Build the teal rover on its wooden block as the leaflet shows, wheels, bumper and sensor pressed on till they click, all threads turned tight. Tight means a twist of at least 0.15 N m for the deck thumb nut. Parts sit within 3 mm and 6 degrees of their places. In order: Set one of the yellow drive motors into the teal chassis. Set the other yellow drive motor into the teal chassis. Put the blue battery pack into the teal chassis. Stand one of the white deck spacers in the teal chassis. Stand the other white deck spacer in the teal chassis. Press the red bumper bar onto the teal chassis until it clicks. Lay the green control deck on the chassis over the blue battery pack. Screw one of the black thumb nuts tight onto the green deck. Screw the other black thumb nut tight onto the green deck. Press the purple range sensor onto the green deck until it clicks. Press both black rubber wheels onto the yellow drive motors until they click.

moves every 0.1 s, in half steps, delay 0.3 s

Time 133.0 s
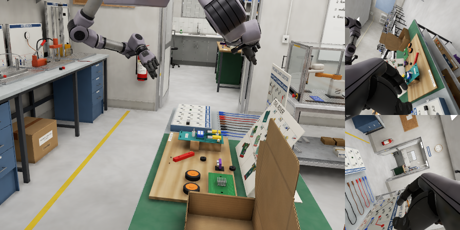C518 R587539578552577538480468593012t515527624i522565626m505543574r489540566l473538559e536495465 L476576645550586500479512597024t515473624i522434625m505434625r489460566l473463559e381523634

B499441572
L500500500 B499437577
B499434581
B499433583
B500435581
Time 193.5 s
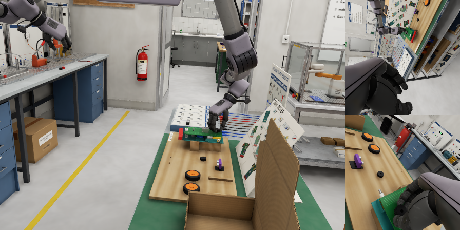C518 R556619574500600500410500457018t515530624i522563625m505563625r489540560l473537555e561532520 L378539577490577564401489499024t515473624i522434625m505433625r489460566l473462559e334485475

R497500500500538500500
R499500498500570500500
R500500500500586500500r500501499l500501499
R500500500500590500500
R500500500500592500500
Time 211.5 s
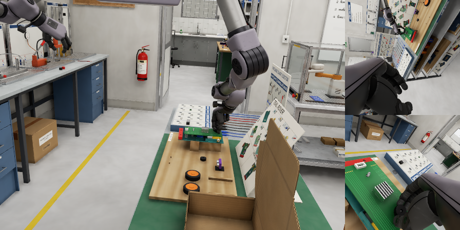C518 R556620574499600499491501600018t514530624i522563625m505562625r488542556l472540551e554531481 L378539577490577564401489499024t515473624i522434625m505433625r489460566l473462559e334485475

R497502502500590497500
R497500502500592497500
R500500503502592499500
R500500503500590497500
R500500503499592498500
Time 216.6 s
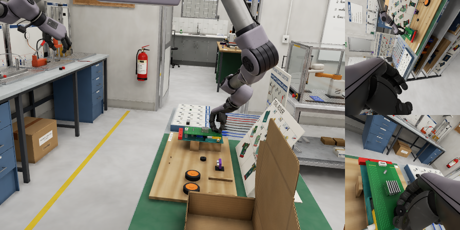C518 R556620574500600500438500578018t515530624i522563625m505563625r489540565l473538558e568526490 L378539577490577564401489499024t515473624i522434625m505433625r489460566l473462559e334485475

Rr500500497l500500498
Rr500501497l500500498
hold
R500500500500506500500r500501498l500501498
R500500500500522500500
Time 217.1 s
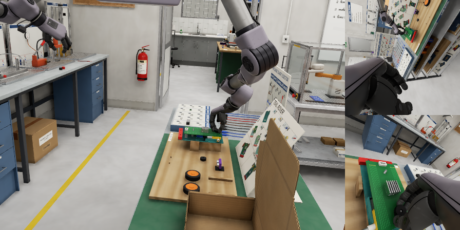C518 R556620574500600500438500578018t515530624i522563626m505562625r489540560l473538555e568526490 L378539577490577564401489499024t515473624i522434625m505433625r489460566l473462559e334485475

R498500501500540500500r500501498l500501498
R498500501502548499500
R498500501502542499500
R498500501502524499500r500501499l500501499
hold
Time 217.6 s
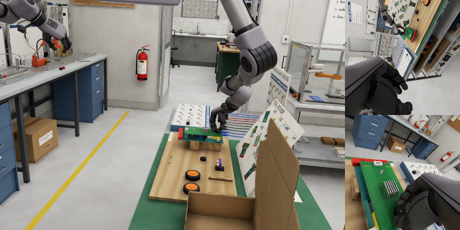C518 R556620574499600499454500589018t514530624i522562626m505562625r488542556l473539552e564527485 L378539577490577564401489499024t515473624i522434625m505433625r489460566l473462559e334485475

R500500503500502500500
hold
hold
R501500502499530498500
R501500502499562498500
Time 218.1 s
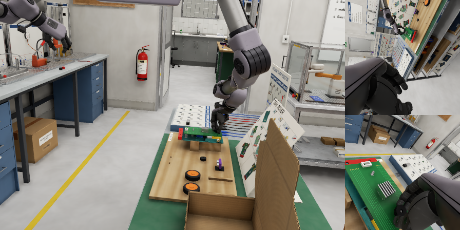C518 R556620574499600500468500595018t514530624i522562626m505562625r488543555l472540551e561528483 L378539577490577564401489499024t515473624i522434625m505433625r489460566l473462559e334485475

R498500501502576499500
R498500501502578499500
R498502501500578497500t505525491i499487495m500490496
R500502503499584498500
R500500503500590500500
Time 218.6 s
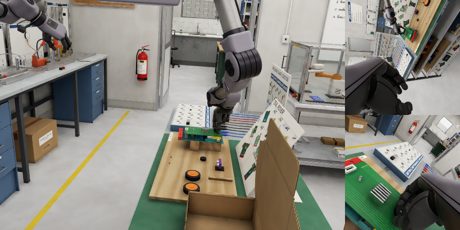C518 R556620574499600500502500600017t514530624i522562626m505562625r488543555l472540551e552531480 L378539577490577564401489499024t515473624i522434625m505433625r489460566l473462559e334485475

R500500503502592499500
R500500503500596497500
R501500504499592498500
R501500504499582498500
R500500503499550498500
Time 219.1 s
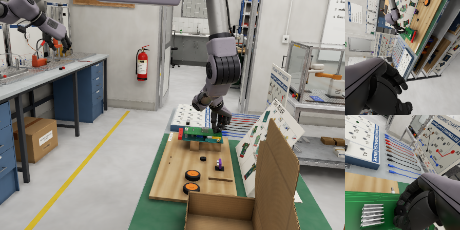C518 R556620574499600501576500565018t514530624i522562625m505562625r488543555l472540551e535537486 L378539577490576564401489498024t515473624i522434625m505433625r489460566l473462559e334485475

hold
hold
hold
R503500500500522500500
R503500500500546500500t508525491i499489496m500488495
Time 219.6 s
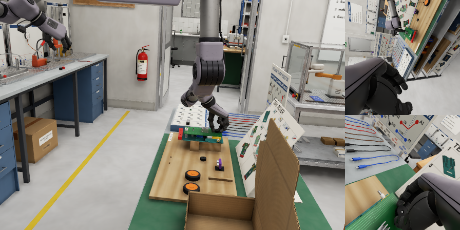C518 R556620575500600501597500524017t513530624i522561625m505563625r488543555l472540551e529539493 L378539577490577564401489499024t515473624i522434625m505433625r489460566l473462559e334485475

R501500502500556500500
R501500502498554501500
R500500500498534501500
R498500501500514500500
Rt504520493i499493498m500488495l500501500
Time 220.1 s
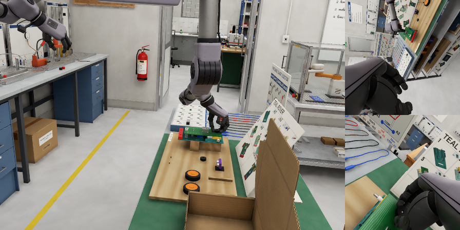C518 R556620575500600501600500495017t514530624i522561625m505563625r488543555l472540551e527541502 L378539577490576564401489498024t515473624i522434625m505433625r489460566l473462559e334485475

Rt503522492i499492497m500487494
Rt503523492i499491497m500486494
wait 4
R498500501500490500500t502523492
R498500501500478500500t501517494i499493498m500489496
R498500501500480500500t500506499i500498500m500496499
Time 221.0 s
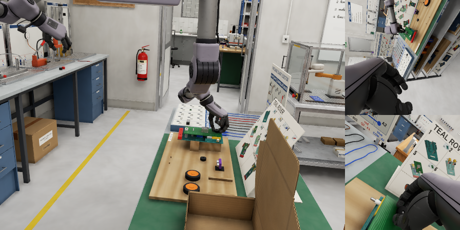C518 R556620575500600500599500484015t517532624i522560625m505564625r488543555l472541551e527541503 L378539577490577564401489499024t515473624i522434625m505433625r489460566l473462559e334485475

R498500501500488500500t500499500i500500499m500501500
R498498501500494500500i500500499
R500496500t499500500i500500499m500501500
Rt499499500i500501500
Rt500497499i500503500m500502499
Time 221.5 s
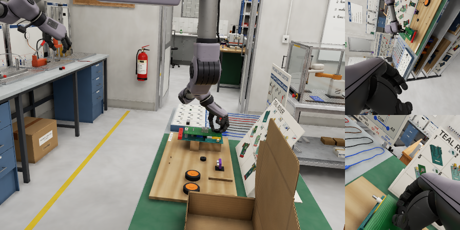C518 R556620575500600500600500497018t518530624i522561625m505565626r488543555l472541551e527540500 L378539577490577564401489499024t515473624i522434625m505433625r489460566l473462559e334485475

Rt499495499i501506500m500504499r500499503l500499502
Rt499496500r500497506l500499504
Rt498498500m500501500r500498507l500499504
R501498494500498500500r500499506l500499505
R500498490500494500500t499501500m500499500r500500504
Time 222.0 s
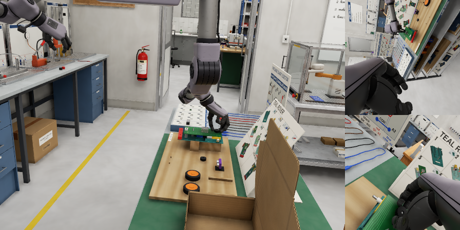C518 R556620575500600500600500498027t517526624i522566625m505569625r488542557l472540552e527540500 L378539577490577564401489499024t515473624i522434625m505433625r489460566l473462559e334485475

R500494490500482500500r500500503l500499503
R499492496500466500500l500499502
R502492499500444500500
R500496500500428500500
R500500497500420500500
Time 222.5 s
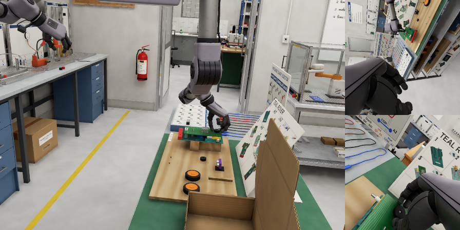C518 R556619573500600500600500507028t515525624i522568625m505569625r489540565l473538558e528540495 L378539577490577564401489499024t515473624i522434625m505433625r489460566l473462559e334485475

R500502500501422502500
R502506499501436502500
R500508500503456500500
R499508498501478502500
hold
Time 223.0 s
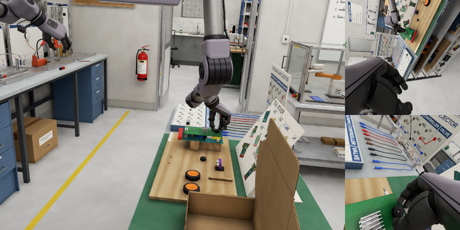C518 R556618573500600499580500560028t515526624i522568625m505569625r489540566l473538559e535537484 L378539577491577564401489499024t515473624i522434625m505433625r489460566l473462559e334485475

hold
Rm500499500
Rt500504500i500497500m500495500
Rt500507500i499494500m500492500
Rt500509500i499491500m500495500
Rt500499500i500501500m500499500
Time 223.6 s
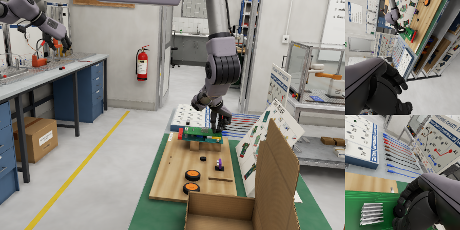C518 R556620573500600500566500575028t515526624i522568625m505568625r489540566l473538559e539535481 L378539577490577564401489499024t515473624i522434625m505433625r489460566l473462559e334485475

R500502500t501509497i500497499m500496498r500500499
Rt502520493i499492497m500491496r500500497l500500497
Rt503527490i499487496m500487494
Rm500488495r500500497
Rt503526490i499486496m500487495r500500497l500500498
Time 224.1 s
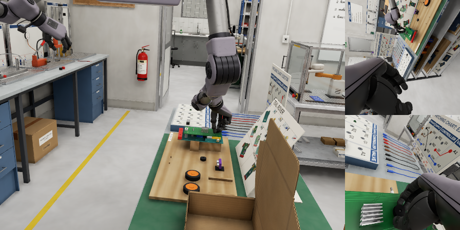C518 R556620573499600500566500575020t515529624i522566625m505563625r489540566l473538559e539535482 L378539577490577564401489499024t515473624i522434625m505433625r489460566l473462559e334485475

Rl500500498
Rt503523492i499488497m500489496r500500497l500500498
Rt503518494i499491497m500492496l500501498
R500500500500504500500r500501497l500501498
R500500500500526500500l500501498
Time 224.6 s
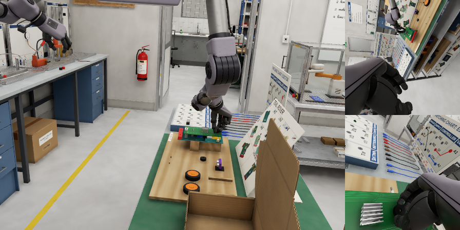C518 R556620573500600500566500575017t514531624i522564625m505562625r489541560l473538555e539535482 L378539577490577564401489499024t515473624i522434625m505433625r489460566l473462559e334485475

R500500500499552498500m500492497r500501498l500501498
R498500501499566498500t503520493m500491496r500501499
R498500501499564498500t505522492i499489497m500489496r500501499l500501499
R500500500502540499500t507525491i499488497m500487495r500501499
Rt508526490i499488496m500486494
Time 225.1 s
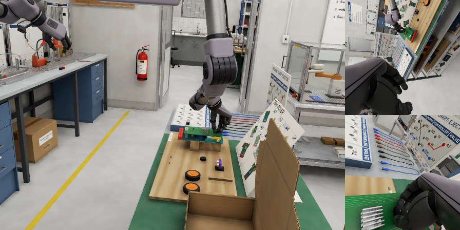C518 R556620573500600500582500557018t513531624i522564625m505563625r488542557l472539551e533537486 L378539577490576564401489498024t515473624i522434625m505433625r489460566l473462559e334485475

R500500500500504500500t509526490
Rt510526490
hold
R500500503500506500500
R500500503500532500500
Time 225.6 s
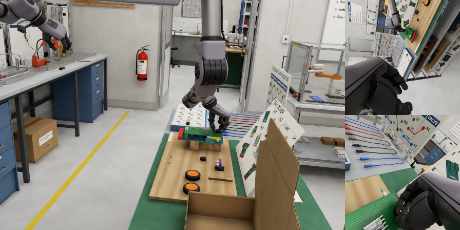C518 R556620573500600500593500536017t511531624i522563625m505563625r488543556l472540551e531538489 L378539577490577564401489499024t515473624i522434625m505433625r489460566l473462559e334485475

R500500503500556500500
R500500503500544500500
Rt511527489
hold
hold
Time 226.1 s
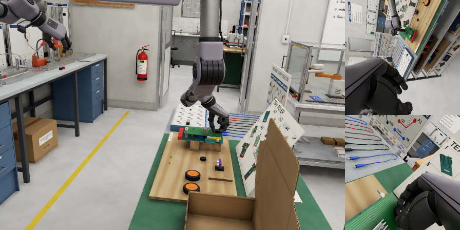C518 R556620573500600501599500512017t512531624i522563625m505563625r488543555l472540551e528540495 L378539577490576564401489498024t515473624i522434625m505433625r489460566l473462559e334485475

R500500500500492500500
R500500500500482500500t508521493i499491497m500490496
R500500500500482500500t502507498i500497499m500496499
R500500503500488500500t499500500i500499500m500501500
R500496503500494500500t499499500i500501500
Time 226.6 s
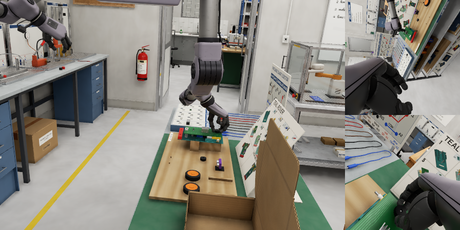C518 R556620573500600500599500514017t513531624i522563625m505563625r488543555l472540551e529539494 L378539577490577564401489499024t515473624i522434625m505433625r489460566l473462559e334485475

R500494500m500501500
R500496500t500500499i500501500
Rt500498500i500502500m500502500
Rt500497500i500503500m500503500
Ri500502500m500503499
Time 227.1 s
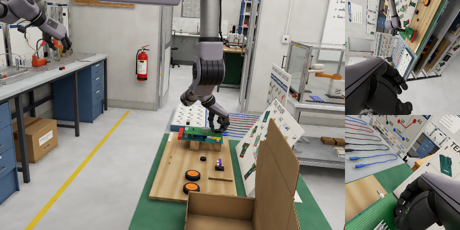C518 R556619573500600500598500522022t512529624i522566625m505565626r488543555l472540551e529539492 L378539577490577564401489499024t515473624i522434625m505433625r489460566l473462559e334485475

R500498500t501498500r500498504l500499503
R500486500t502499500m500501500r500497506l501498505
R500470497500498500500t502498500i500502500m500502500r500498508l501498506
R507458492500492500500t501494500i501505500m500505500l500499505
R515452486500486500500m500505500r500500504
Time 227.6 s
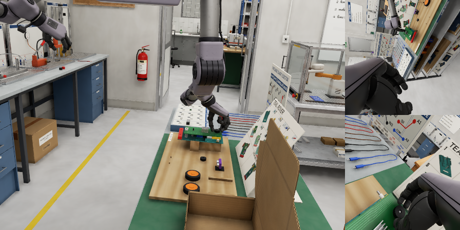C518 R556618573500600500598500522028t513526624i522568625m505568625r488541558l472539553e529539492 L378539577490577564401489499024t515473624i522434625m505433625r489460566l473462559e334485475

R522456479499478498500i500503500l500500502
R526460475500474497500t501499500
R523470478502478499500i500501500
R518476484500482500500
R507488492500490500500
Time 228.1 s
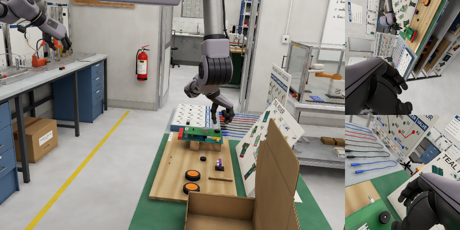C518 R559607569501600500593499536039t515520624i523573625m505574625r489540565l473538559e535536482 L378539577491577564401489499024t515473624i522434625m505433625r489460566l473462559e334485475

hold
R500500500
hold
B501500499
B503503494
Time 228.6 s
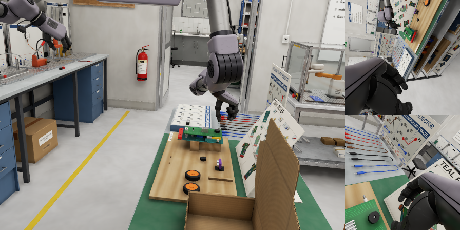C518 R562603567501600501590499543039t515520624i523574625m505574625r489540566l473538559e540533477 L378539577490577564401489499024t515473624i522434625m505433625r489460566l473462559e334485475

B508510484
B514518472
B520524460
B526530449
B532536439
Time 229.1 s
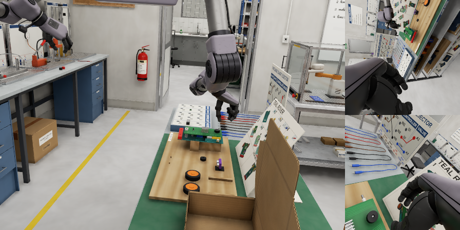C518 R561603566501600501592499539039t515520624i523574625m505574625r489540566l473538559e535533477 L378539583493577564401489503024t515473624i522434625m505433625r489460566l473462559e330485483

B536541432
B539544426
B541545422
B543547418
B543548418
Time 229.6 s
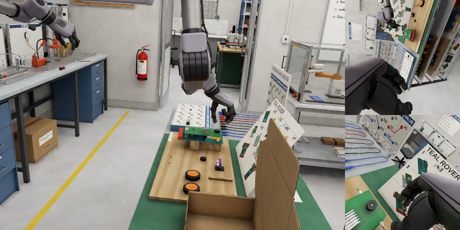C518 R555603559501600501598499518039t515520624i523574625m505574625r489540566l473538559e510533477 L380539616507576564404489524024t515473624i522434625m505433625r489460566l473462559e311485529

B542547420
B541546422
B538542427
B534539434
B530534443
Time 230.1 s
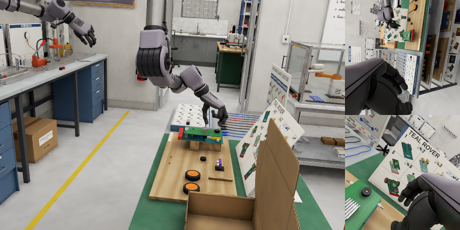C518 R546603552501600500600499492039t515520624i523574625m505574625r489540566l473538559e484533484 L392539653524577560414489549024t515473624i522434625m505433625r489460566l473462559e303486581

B524528453
B519522463
B512515475
B506508487
hold
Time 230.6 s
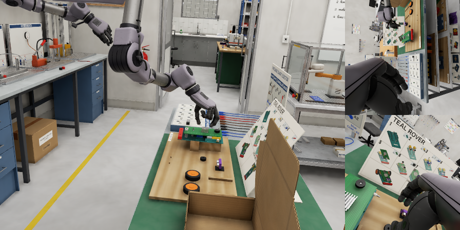C518 R538603548501600500596499471039t515520624i523574625m505574625r489540566l473538559e461533496 L409539680536577553426489566024t515473624i522434625m505433625r489460566l473462559e307485631

hold
hold
hold
hold
R500502500
